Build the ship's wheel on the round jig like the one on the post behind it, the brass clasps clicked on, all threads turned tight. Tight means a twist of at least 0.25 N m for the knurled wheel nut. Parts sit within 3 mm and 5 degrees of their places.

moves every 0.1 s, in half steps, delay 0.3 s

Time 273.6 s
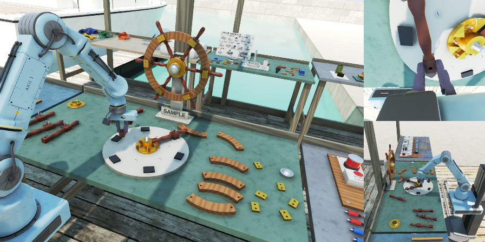C529 R446643478507600499600493500021e404535431

R542518517502490498500
R515520506
R500512502
R500506500
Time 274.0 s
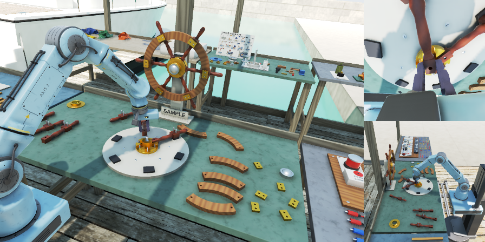C529 R466645484509600501598491516021e418543436

hold
R498502500
hold
hold
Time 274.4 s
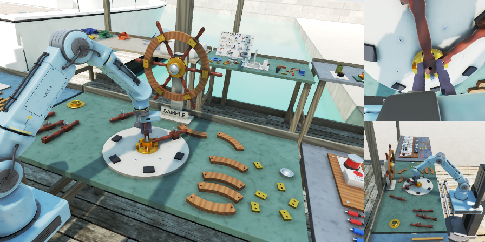C529 R468648485510600502598490517021e420546437

R500486500508500501500
R500476500514500502500
R500490500512500502500
R498514500508500501500
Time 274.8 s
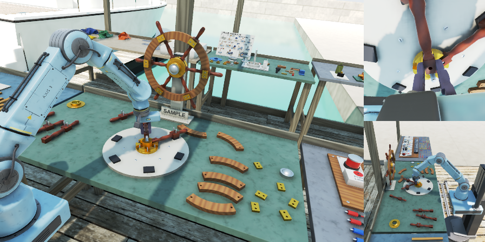C529 R467648485510600502598490517021e420546437

R498518500506500501500
R500508500
hold
hold
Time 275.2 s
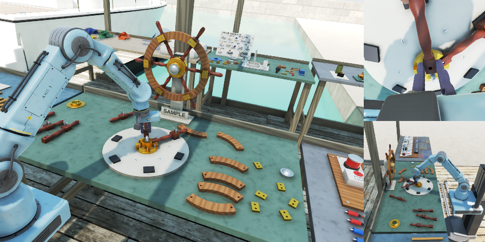C529 R467647485508599510598490517021e422543433

hold
hold
R500502500
R500504500498498500500
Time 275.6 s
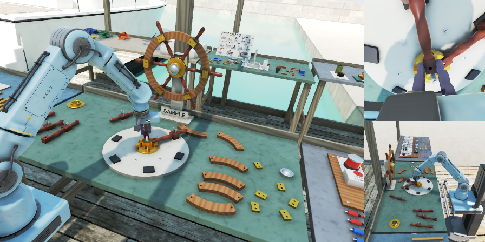C529 R467648485508599511598490516021e423544433

R500510500
R500514500
R500514500
R500514500500500502500
R502514500499500510500
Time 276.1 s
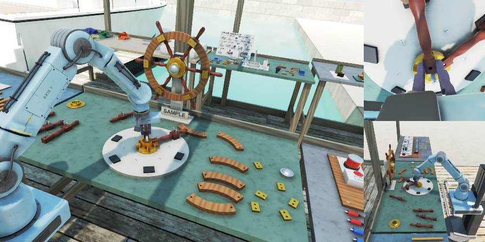C529 R467649485508599510598491518021e423544434

R502510500498500518500
R502504500498500514500
hold
hold
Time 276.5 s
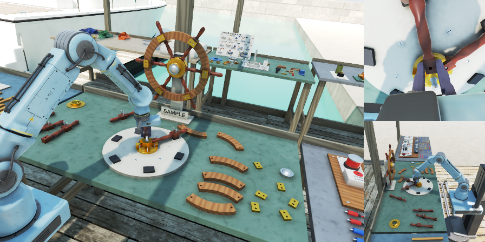C529 R467652485505599510598494518021e425546435

hold
R498508502502500500500
R497516504502500502500
R499514504
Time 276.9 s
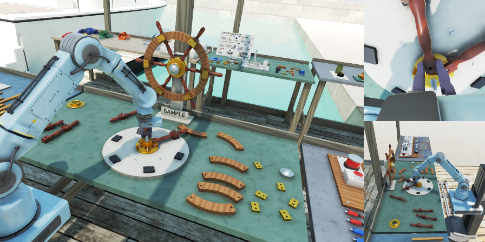C529 R468652485498600509598500518021e428548434

R498506502502500502510
R498506502502498502509
hold
R502506502500500500500
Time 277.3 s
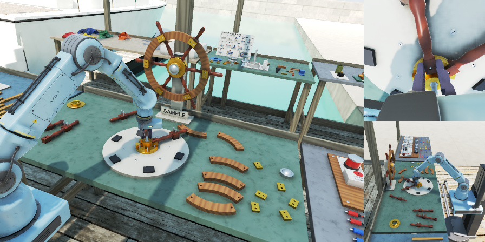C529 R468654485498600509598500517021e429549435

hold
hold
R498502500
R494496501
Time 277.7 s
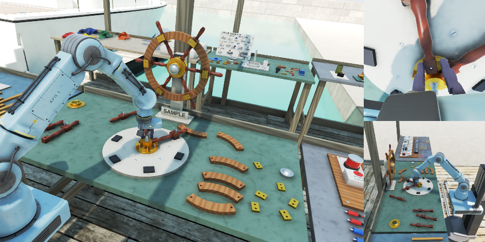C529 R467654486498599510598500518030e429549435

R490482501500498502500
R480468501500492500500
R439468498498476500500
R393476497498456500504
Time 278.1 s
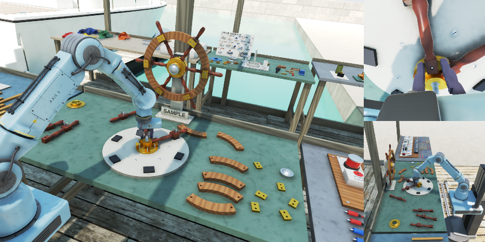C529 R466654486498599510598501518030e429548434

R369486497498442498500
R366494495498436498500
R369498497498434498500
R370500496498432498500e448480501
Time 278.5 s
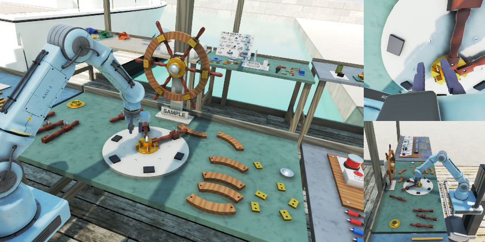C529 R450648485496600508591501541032e422542431

R372500496498430498500
R370500496498428498500
R374500496498426498500
R372502496498426498500
